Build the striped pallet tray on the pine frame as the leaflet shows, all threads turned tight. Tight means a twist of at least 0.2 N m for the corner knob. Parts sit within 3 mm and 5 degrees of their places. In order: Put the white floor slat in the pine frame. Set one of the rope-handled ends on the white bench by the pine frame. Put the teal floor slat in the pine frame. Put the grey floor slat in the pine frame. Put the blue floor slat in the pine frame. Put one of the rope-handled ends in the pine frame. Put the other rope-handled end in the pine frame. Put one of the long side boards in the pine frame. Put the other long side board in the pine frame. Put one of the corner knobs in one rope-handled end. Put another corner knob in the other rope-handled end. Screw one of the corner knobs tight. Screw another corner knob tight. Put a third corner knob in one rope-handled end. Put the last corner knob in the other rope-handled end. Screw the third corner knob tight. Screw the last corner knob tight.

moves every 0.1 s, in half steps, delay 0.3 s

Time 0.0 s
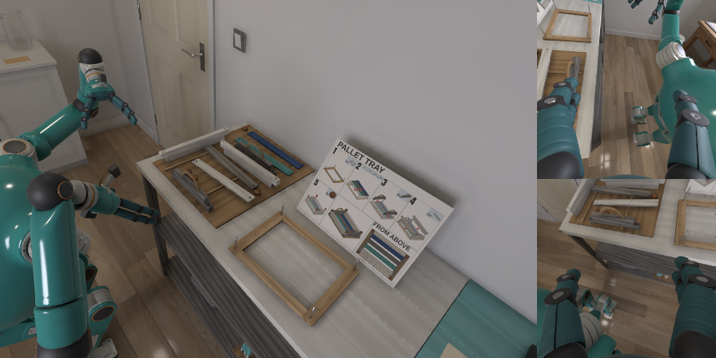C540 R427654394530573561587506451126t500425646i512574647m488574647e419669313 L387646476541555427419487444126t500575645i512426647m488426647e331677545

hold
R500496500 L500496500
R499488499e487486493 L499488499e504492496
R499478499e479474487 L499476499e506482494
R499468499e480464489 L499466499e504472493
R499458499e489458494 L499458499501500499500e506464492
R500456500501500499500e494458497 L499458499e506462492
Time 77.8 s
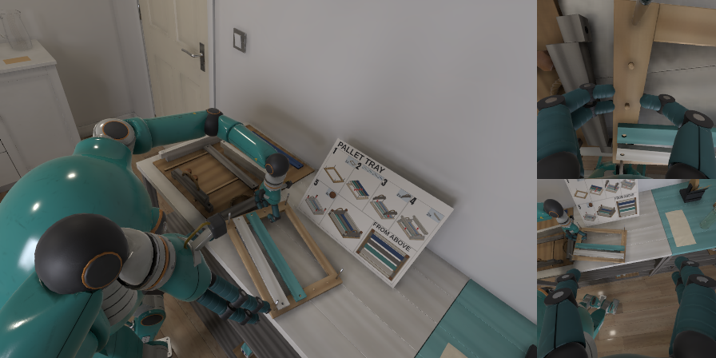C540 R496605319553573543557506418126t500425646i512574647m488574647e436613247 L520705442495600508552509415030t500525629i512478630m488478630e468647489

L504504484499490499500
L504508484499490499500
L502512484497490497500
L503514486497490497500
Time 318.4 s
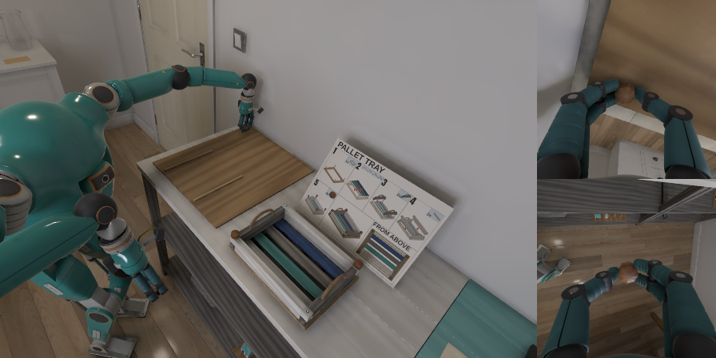C540 R452669346535593490560469426017t500483645i512517646m488517646e385616294 L494708581500600500457500410020t500519646i512482647m488481647e426639553

L500464500t500482492i500512495m500513495
L500458500
L500462500t500484494
L500470500t500485494i500512496
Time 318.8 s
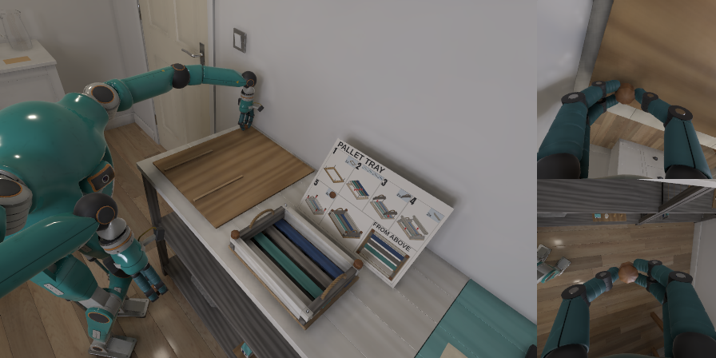C540 R452669346535593490560469426017t500483645i512517646m488517646e385616294 L494704581500600500457500410017t500518645i512484646m488483646e426638553

L500482500
hold
hold
hold
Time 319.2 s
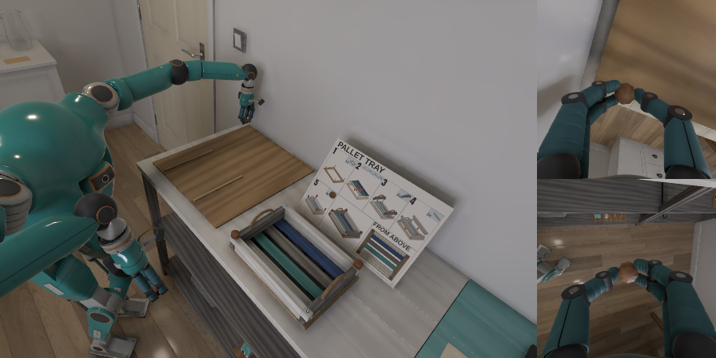C540 R452669346535593490560469426017t500483645i512517646m488517646e385616294 L494696581500600500457500410016t500517644i512484646m488483646e425634553

B501498501
B505494505
L500500500 B511488510
B517481514
B522476518
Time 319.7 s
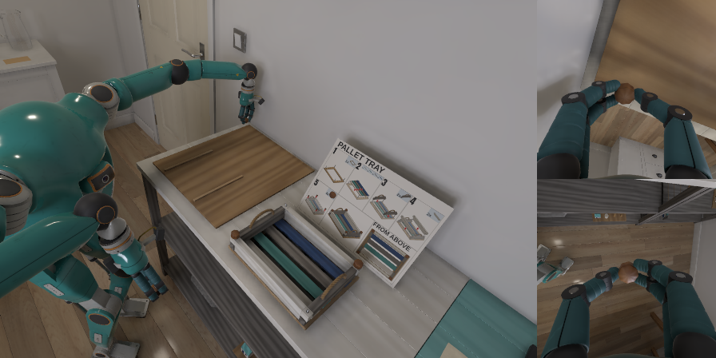C540 R453669346535593490561469427017t500483645i512517646m488517646e386616294 L494696581500600500457500410016t500517644i512484646m488483646e425634553

R503502497 B525472522
B528469524
B529467525
B530467526
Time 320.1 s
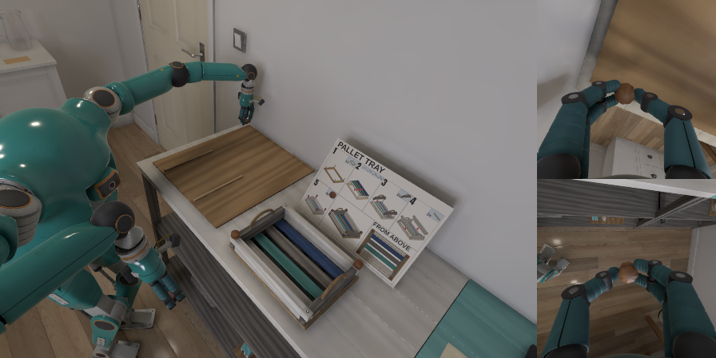C540 R464669342536593492564469430017t500483645i512517646m488517646e398616287 L494696579500600500462500408016t500517644i512484646m488483646e426634548

B529468525
B527470523
B524473521
B520478517
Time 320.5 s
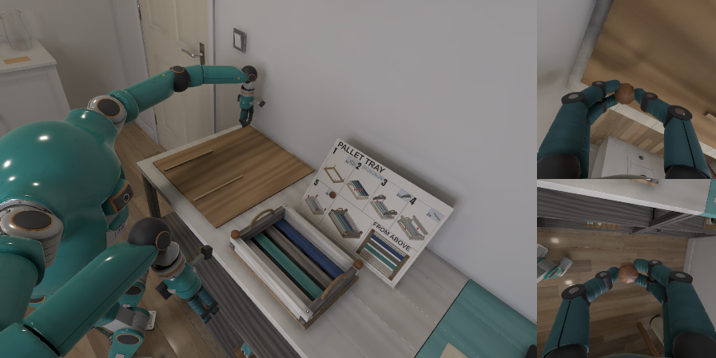C540 R483669335536593495569469435017t500483645i512517646m488517646e421616276 L495696574500600500469500405016t500517644i512484646m488483646e429634538

B515483513
B509489508
B504495504
hold
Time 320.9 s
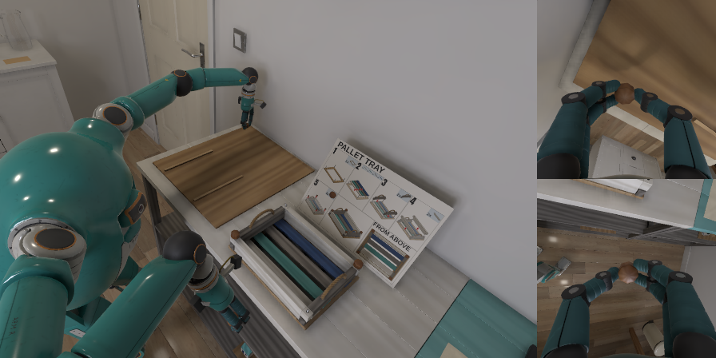C540 R498669331536593497573470439017t500483645i512517646m488517646e441616268 L496696570500600500475500403016t500517644i512484646m488483646e432634530

hold
hold
hold
R504500501 L504492490503494497500
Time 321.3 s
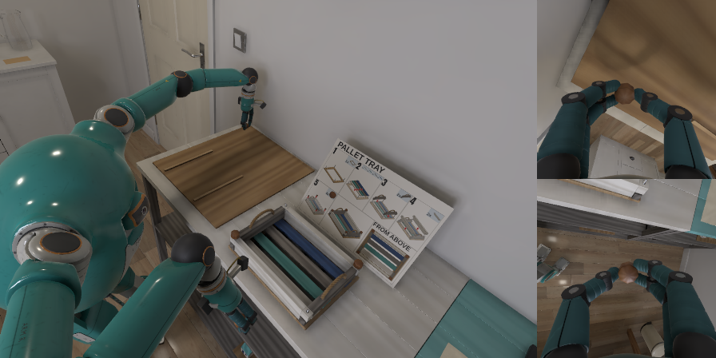C540 R501669331537593497574469440017t500483645i512517646m488517646e446616266 L495696569500600500476500403016t500517644i512484646m488483646e433634528

R506498503 L506482480507486493500
R508496503500500503500 L507476470510478490500
R510496504 L510472462510474487500
R511498506 L512474458510472485500
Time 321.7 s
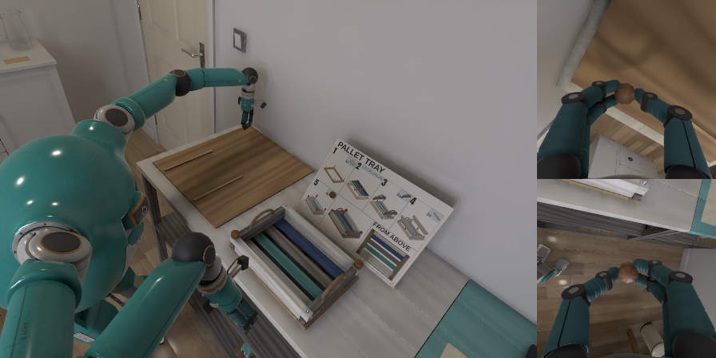C540 R501669331536593497574469440017t500483645i512517646m488517646e446616266 L496695568501600502479502402016t500517644i512484646m488483646e432633529

R511498506501500501500 L512476458509470483500
R514498506 L513480456507468482500
R515498507500500503500 L513482456506468480500
R517498509 L513484456504468482500
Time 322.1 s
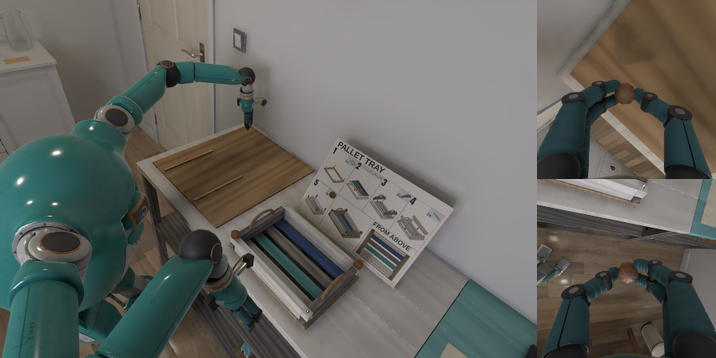C540 R503669332535594498574471440017t500483645i512517646m488517646e449617267 L498689560510599511500511401016t500517644i512484646m488483646e422627532

R517498509500500503500 L513486456502468482500
R518500507 L515486455500468480500
R520502509500500503500 L515488455497468480500
R521504510 L516488453495468480500
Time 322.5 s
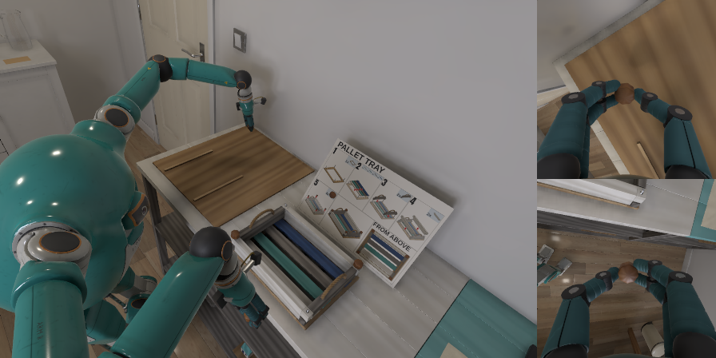C540 R507668334533594498575472440017t500483645i512517646m488517646e453618269 L501685550521596519526513404016t500517644i512484646m488483646e415623533

R524504510500500503500 L515490455493468482500
R524504510 L515492455492470483500
R523506512501500501500 L516492453490470484500
R523506512501500501500 L516492453489468486500
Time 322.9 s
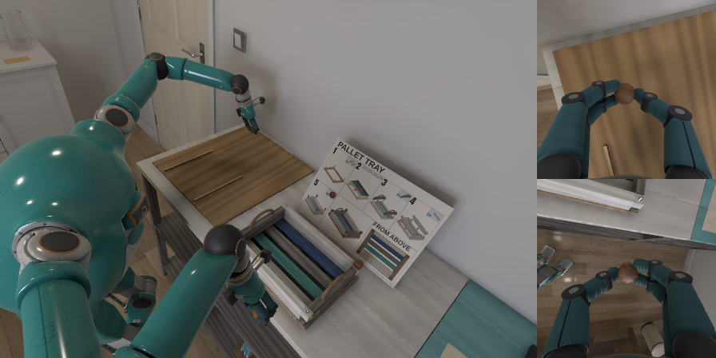C540 R511669335531595498575474440017t500483645i512517646m488517646e458621271 L505682540530593523550505413016t500517644i512484646m488483646e413621533

R524506510500500503500 L516492451487468484500
R524508510500500503500 L517494452486468486500
R521508510500500503500 L516494453483468489500
R521508510501500504500 L516494453482468490500
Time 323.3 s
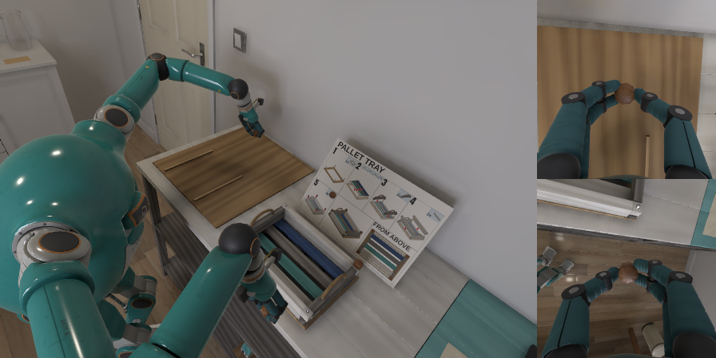C540 R517670338529596499576476440017t500483645i512517646m488517646e463623274 L508681530535591523569492428016t500517644i512484646m488483646e414622533

R523508509 L516494453483470491500e521504493
R524510510500500503500 L516496453483470491500e526502495
R523510512 L516496453483468491500
R521510510500500503500 L517498452482468490500
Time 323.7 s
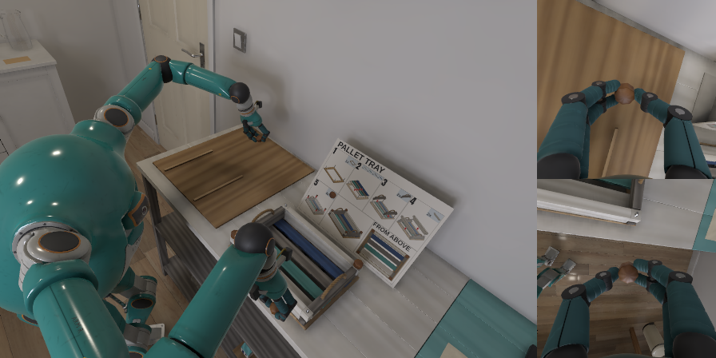C540 R522671340526596499577479439017t500483645i512517646m488517646e467625277 L512679519538590521582477448016t500517644i512484646m488483646e418623532

R521510510 L516496453482468490500
R521510510501500504500 L516496453482470493500
R521512510 L516498453482470493500
R523512509500500503500 L516500453482468493500
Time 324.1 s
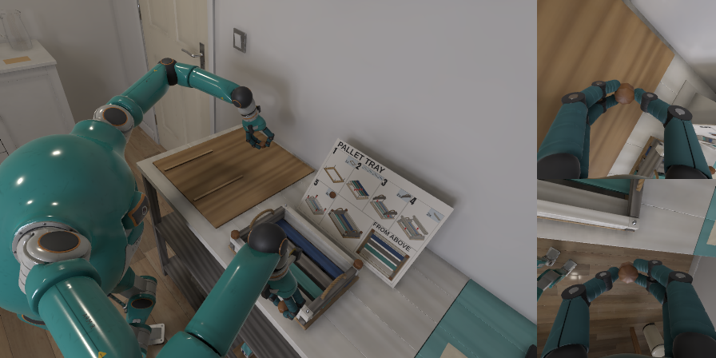C540 R527674342524597499577480439017t500483645i512517646m488517646e472628281 L515678508540590517590466473016t500517644i512484646m488483646e424624531

R523510509500500503500 L516498453482468493500
R521510510500500506500 L517498452480470494500
R521512510500500506500 L516498453480470494500
R521512510500500506500 L516500453482468496500
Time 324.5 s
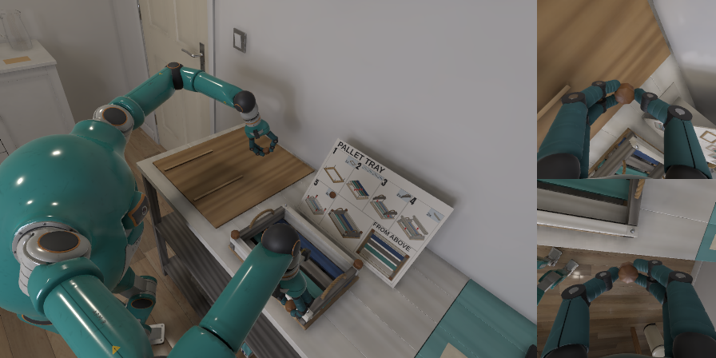C540 R532676344521598500578483439017t500483645i512517646m488517646e475630285 L519678498541590514591459500016t500517644i512484646m488483646e430627529

R520510509500500506500 L516500453480468497500e536508482
R518510507500500506500 L517502455482468498500e533502482
R517510509500500506500 L517502455480470500500e536508479
R517510509500500506500 L516502453480470503500e537512478
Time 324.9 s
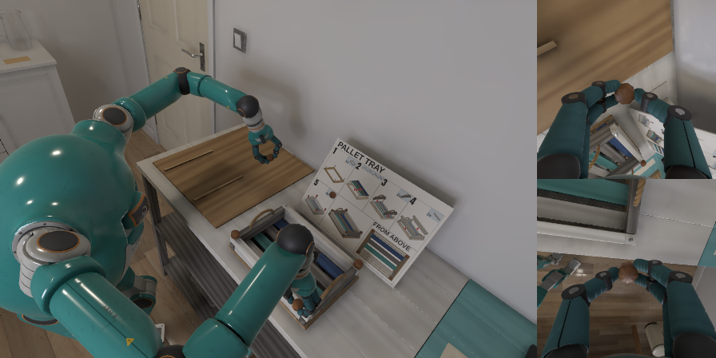C540 R536679346517599500578487439017t500483645i512517646m488517646e479632289 L522678487541591510586458528016t500517644i512484646m488483646e437630526

R515512507499500507500 L516504453482468504500
R516510504499500507500 L517504455483468506500
R514510506500500506500 L517506455484468510500
R513510507500500506500 L517506455484470513500
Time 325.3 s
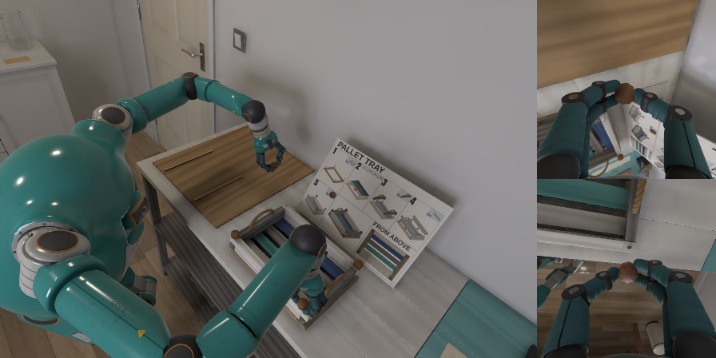C540 R540681348512599500579491439017t500483645i512517646m488517646e483633294 L526678477538592506577465554016t500517644i512484646m488483646e445631521

R511510506500500506500 L517506455486470511500
R510510504500500506500 L517508458487468513500
R508510503 L517510458489468514500
R508510503500500503500 L517510458491468517500
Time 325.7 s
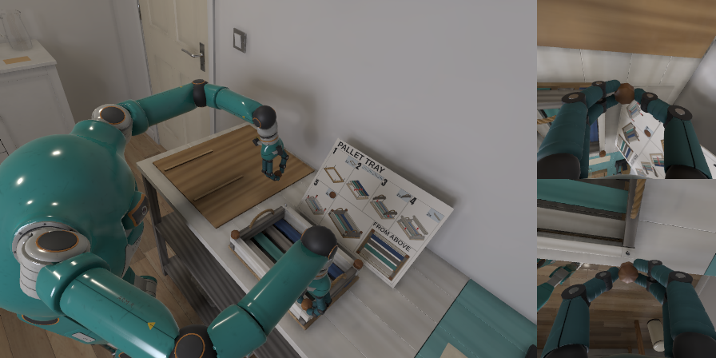C540 R543683349507600500579495439017t500483645i512517646m488517646e485634298 L529679467529596503563479574016t500517644i512484646m488483646e454634514

R506510503499500504500 L517510458493470518500
R506510503 L517510458494470517500
R506508503500500503500 L514512461496470516500
R504508501 L513514465497474514500
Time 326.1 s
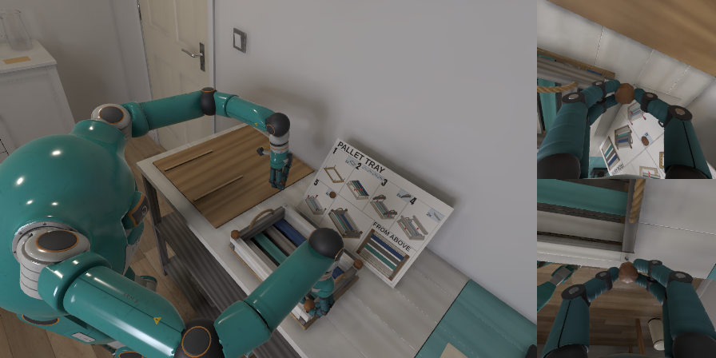C540 R545685350503600500579497439017t500483645i512517646m488517646e487636302 L532682457517599501545492589016t500517644i512484646m488483646e463636504

R503506500500500503500 L512518472498478513500
R503506500 L509522477500484508500
R503506503 L507522485501488507500
L504514493
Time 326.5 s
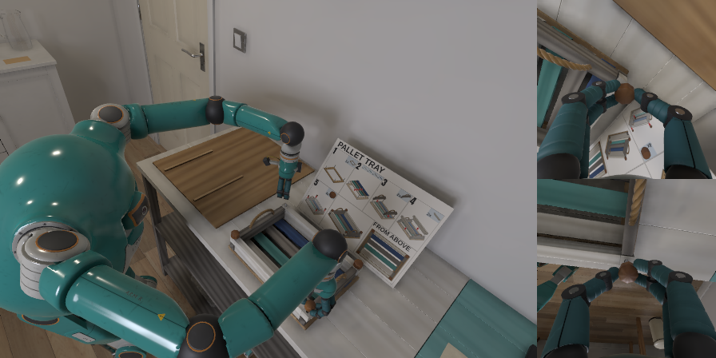C540 R546687350501600500580499439017t500483645i512517646m488517646e488636304 L535685449505600500526499597016t500517644i512484646m488483646e471637492

hold
L499502499
hold
L500500500
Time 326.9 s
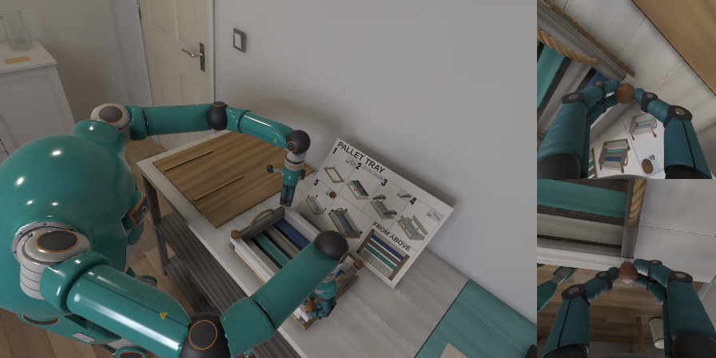C540 R546688351500600500579500439017t500483645i512517646m488517646e489637305 L536688446500600500518500598016t500517644i512484646m488483646e473638486

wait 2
R500502500 L501502501
R499506501 L504506501
R497508503 L504510501
R499508501 L503508500
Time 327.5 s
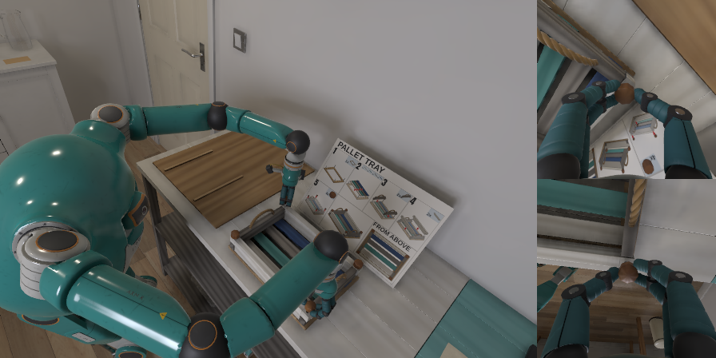C540 R546688351500600500579500439017t500483645i512517646m488517646e488637305 L536689446500600500518500598016t500517644i512484646m488483646e473639486

R500506500 L500506500
R500506500 L500506500
R499506501 L500506500
L501504501
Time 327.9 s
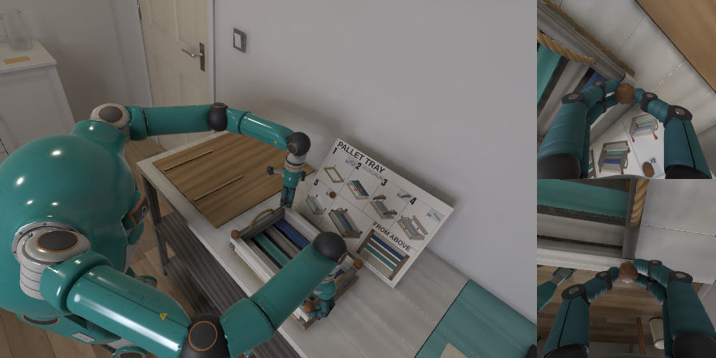C540 R546690351500600500579500439017t500483645i512517646m488517646e488638305 L537690446500600500518500598016t500517644i512484646m488483646e474639485

L501502501
R499500499
hold
R501502499 L497500500
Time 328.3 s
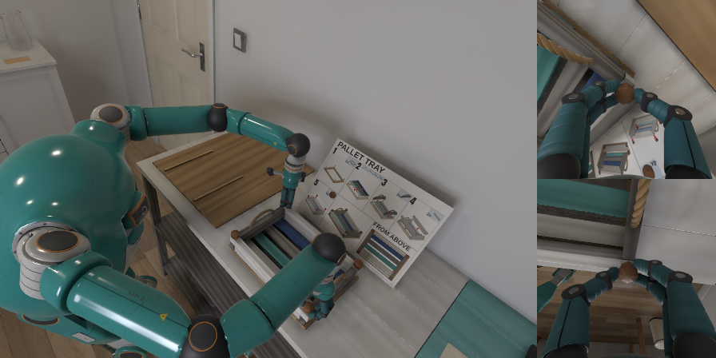C540 R546691351500600500579499439017t500483645i512517646m488517646e488638305 L537691446500600500518500598016t500517644i512484646m488483646e474640485

hold
R503502500 L499502499t500486495m500513495
L500502497
R501502501 L503502497
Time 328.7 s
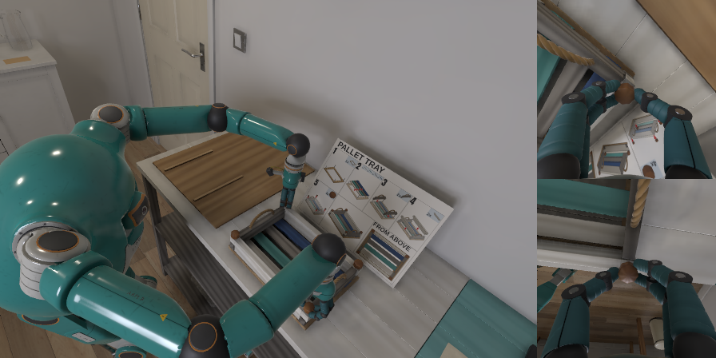C540 R546691351500600500579500439017t500483645i512517646m488517646e488638304 L537691446500600500518499598016t500517644i512484646m488483646e473640486

R499502501
R497504500 L501502501
R499504499 L499504501
R501506499 L499508501
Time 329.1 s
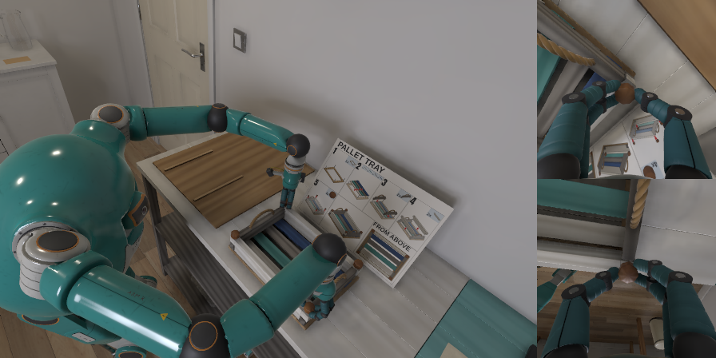C540 R546691351500600500579500439017t500483645i512517646m488517646e489638305 L537692446500600500518500598016t500517645i512484646m488483646e474640485

R500508500 L500508500
Rm500493498 L500504500
Rt500512495i500490496m500492498
Rt500514494i500489496m500491497
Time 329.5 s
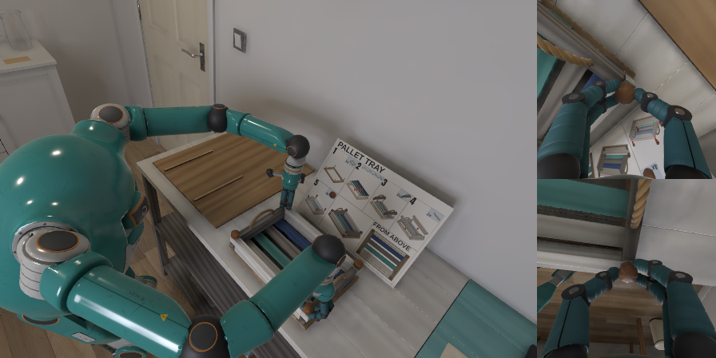C540 R546692351501600500579499439017t500483645i512517646m488517646e488639305 L537693446500600500518500598016t500518645i512484646m488484646e473641486

Rt500516493i500487495m500489496
Rt500516493m500488496
hold
R501502499501512501500 L500502500499512501500
R501502499500550500500t500515494m500489497 L501502499499554501500i500511496m500511496
R500502500500586500500 L501502499500592500500
R500502500500600500500 L501502499500608500500
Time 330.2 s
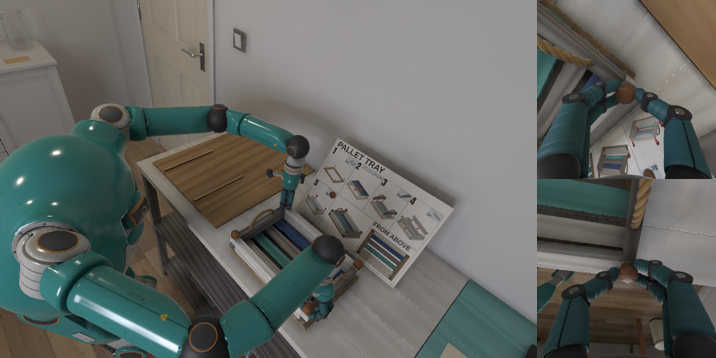C540 R546692351501600500579500438017t500483645i512517646m488517646e488639305 L537693446500600500520500598016t500518645i512484646m488484645e473641486

R501502499500600500500 L501502499500608500500t500486495i500510496
R501502499500600500500 L500502497500608500500m500510497
R501502499499602499500t500514494i500488496m500490496e500496500 L500502497500610500500
R501502499499602499500 L500502497499610501500
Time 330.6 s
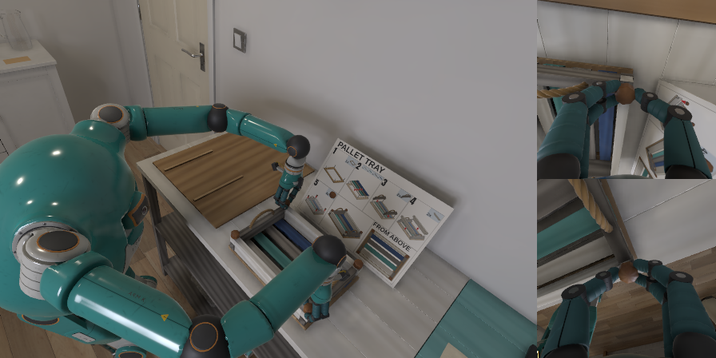C540 R546692351500600500528500404017t500483645i512517645m488517647e489639305 L537693446500600500576500565016t500517645i512484646m488484645e474640485

R501502499501602499500 L499502496499610501500
R500502500501602499500 L499502496500610500500
R499502499500602500500 L497502497500610500500
R499502499500602500500 L497502497499610501500
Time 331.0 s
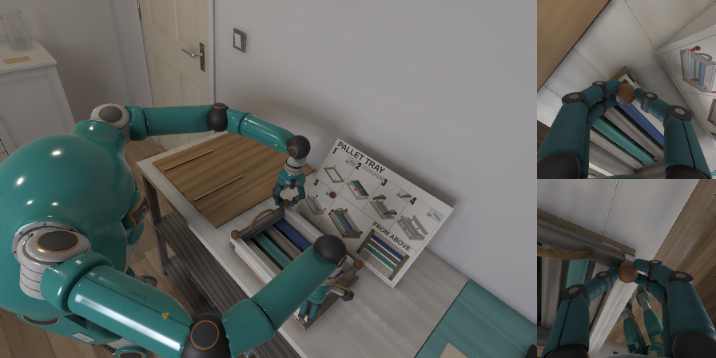C540 R547692351500600500454500411017t500483645i512517645m488516646e489639305 L537693445500600500599500488016t500518645i512484646m488483646e474639485

R499502499499602499500 L497504497499610501500
R499502499499602499500 L496504499500610500500
R499502499501600499500 L496502499500608500500
R499502499501600499500 L496504499499608501500
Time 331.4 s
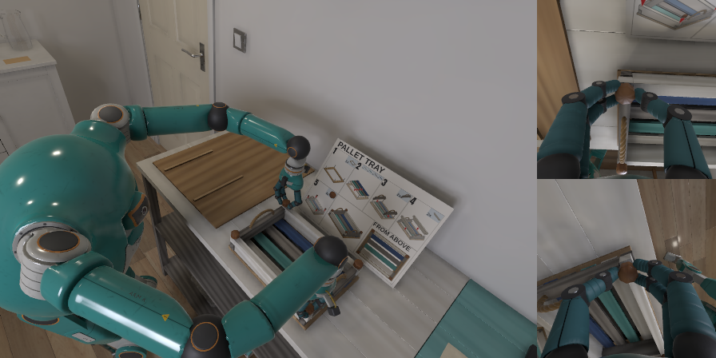C540 R547692351500600500402500478017t500482645i512517645m488516646e489640305 L537693445500600500550500413016t500517645i512484646m488483646e474639485

R499502499500602500500 L497504500499610501500
R499502499500602500500 L496504501499610501500
R499502499499602499500 L496504501499610501500
R499502499499600499500 L499504501499608501500
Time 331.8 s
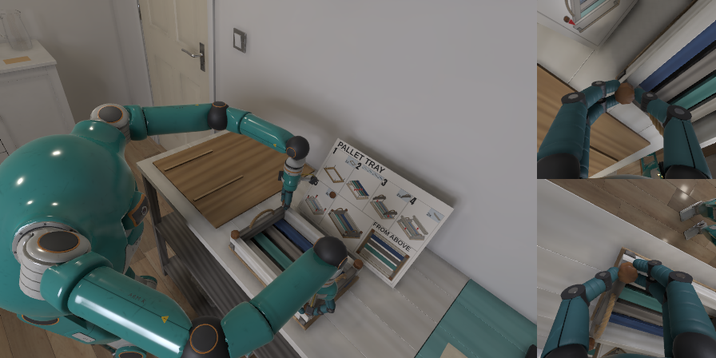C540 R547693351500600500410500543017t500482645i512517645m488516646e489640305 L537693445500600500481500402016t500517645i512484646m488483646e474638486

R497502500500600497500 L499504501500610500500
R497502500501602499500t500515494i500490497m500491497 L499504501500610500500
R497502500500602500500 L499504501499610501500
R499502501500602500500e500496500 L500504503499610501500
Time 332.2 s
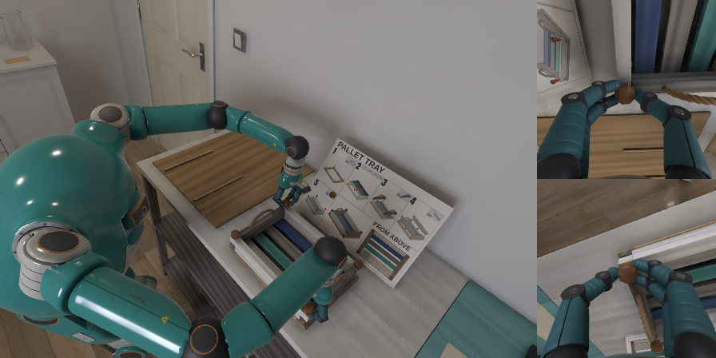C540 R547693350500600500465500594017t500482645i512517645m488516646e489641305 L536693445500600500415500447016t500517645i512484646m488483646e473638486

R499502501499588499500 L500504503499596501500
R499502501499550499500 L499504501500556500500
R500502500500516500500
hold
